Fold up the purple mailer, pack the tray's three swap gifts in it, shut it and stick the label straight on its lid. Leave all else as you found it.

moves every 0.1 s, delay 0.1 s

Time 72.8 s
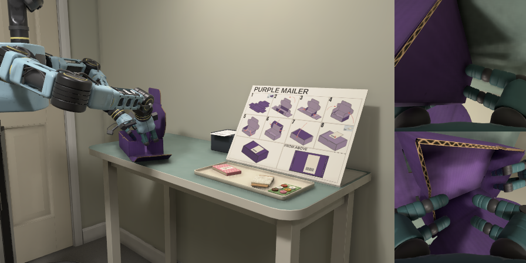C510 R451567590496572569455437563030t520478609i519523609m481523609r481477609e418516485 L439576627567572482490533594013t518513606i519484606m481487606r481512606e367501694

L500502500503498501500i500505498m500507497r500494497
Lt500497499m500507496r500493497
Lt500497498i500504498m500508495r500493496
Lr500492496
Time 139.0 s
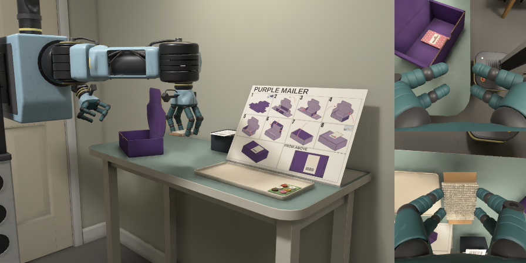C510 R486550536501600500428501569047t519469631i519531631m481531631r481468631e491497460 L399552612554567448431500428030t519523609i519477609m481477609r481523609e300499613

R436499542501510501500e506499557
R436499542501510501500e501497558
R438499544501511501500
R442499546501511501500
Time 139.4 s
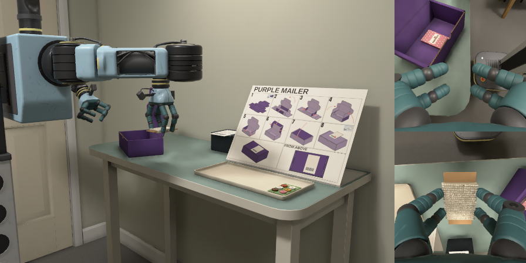C510 R468550548501600499435501576047t519469631i519531631m481531631r481468631e493497473 L399552612553567448431500428030t519523609i519477609m481477609r481523609e300499613

R449501550501511501500
R456502554501511501500
R465503557501511501500
R472504559501511501500
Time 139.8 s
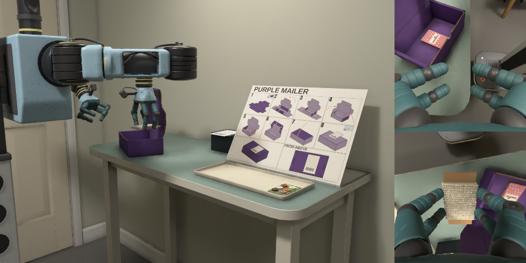C510 R453550564500600499444501583047t519469631i519531631m481531631r481468631e489497494 L399552612554567448431500428030t519523609i519477609m481477609r481523609e300500613

R478505559501510500500e471501554
R482505559502510500500e467500552
R484505559502510500500e463500550
R484505558502510500500e460501546
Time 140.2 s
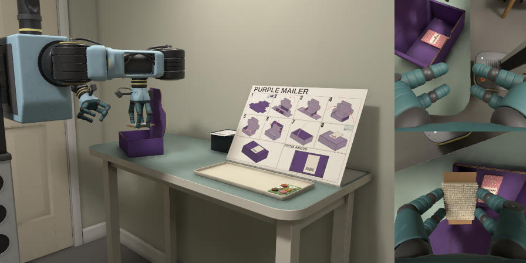C510 R446551583500600498454501589047t519469631i519531631m481531631r481468631e480497513 L399552612554567448431500428030t519523609i519477609m481477609r481523609e300500613

R486505553502508500500
R488504544502507500500
R492502529
hold
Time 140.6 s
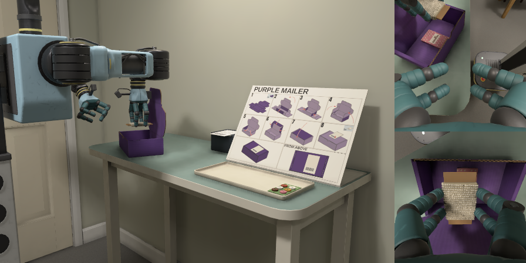C510 R442553601500600499463501593047t519469631i519531631m481531631r481468631e466498528 L399552612554567448431500428030t519523609i519477609m481477609r481523609e300500613

hold
hold
hold
R499500499
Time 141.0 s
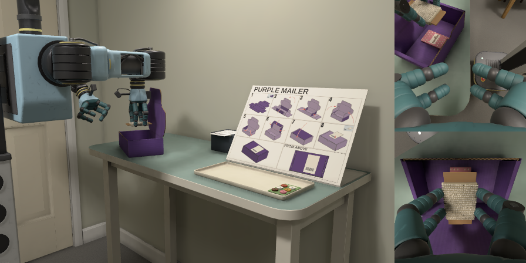C510 R442553602500600500463500593047t519469631i519531631m481531631r481468631e465498529 L399552612554567448431500428030t519523609i519477609m481477609r481523609e300500613

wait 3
R500500498
hold
hold
R500499498
hold
hold
R500510498
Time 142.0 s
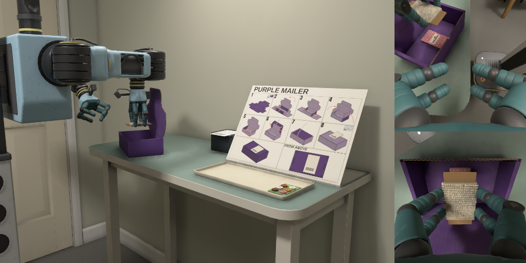C510 R441553602500600500463500593047t519469631i519531631m481531631r481468631e465498529 L399552612554567448431500428030t519523609i519477609m481477609r481523609e300500613

R500523498
R500537498
R500545498
R500544499
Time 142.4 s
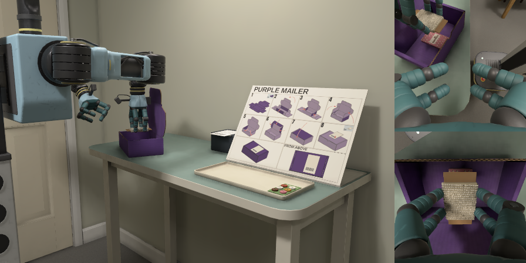C510 R442563602500600500463500593047t519469631i519531631m481531631r481468631e464503529 L399552612554567448431500428030t519523609i519477609m481477609r481523609e300500613

R499539499
R499530498
R499522498
R500513498
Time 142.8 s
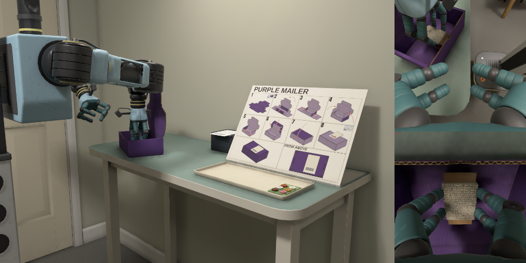C510 R441573602500600500463500593047t519469631i519531631m481531631r481468631e463508529 L399552612554567448431500428030t519523609i519477609m481477609r481523609e300500613

hold
hold
hold
hold
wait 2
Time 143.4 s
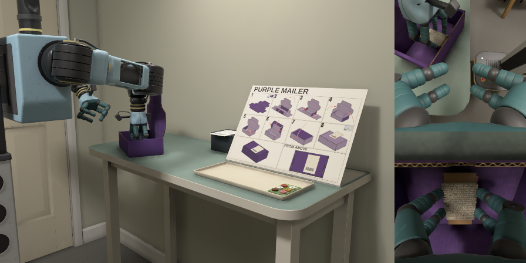C510 R441575602500600500463500593047t519469631i519531631m481531631r481468631e463509529 L399552612554567448431500428030t519523609i519477609m481477609r481523609e300500613

R501499499
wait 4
Rt500506499i500490498m500491498r500509498
Rt500499500i500499500m500500499r500501500
Rt500498500i500502500m500502500r500498500
Rt500496500i500504500m500504500r500496500
Rt500495500i500506500m500505500r500495500
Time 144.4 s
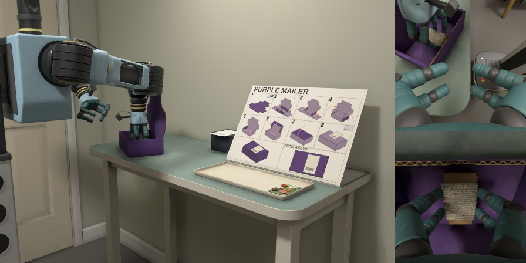C510 R442575602500600500463500593050t519467631i519533631m481533630r481467631e463509529 L399552612554567448431500428030t519523609i519477609m481477609r481523609e300500613

Rt500495500m500505500r500495500
Rt500497500r500497500
Ri500501500
R500493498e500494502
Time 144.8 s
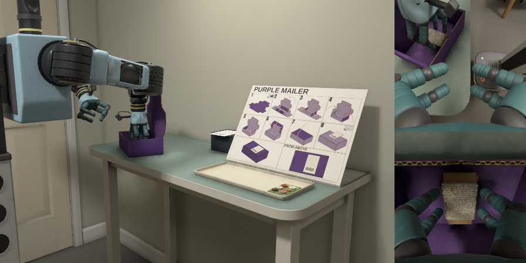C510 R442575602500600500463500593060t519462631i519538631m481538630r481462631e463509529 L399552612554567448431500428030t519523609i519477609m481477609r481523609e300500613

R500482498e502488501
R500467498
R500453497
R502445491
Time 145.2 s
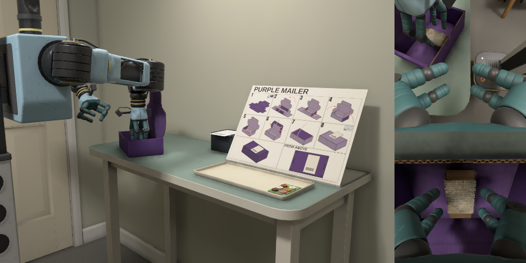C510 R442567602500600500463500593060t519462631i519538631m481538630r481462631e464505529 L399552612554567448431500428030t519523609i519477609m481477609r481523609e300500613

R505445478500499500500
R509454462499498500500
R512469446499497500500e540485462
R515481435499497500500e542491452
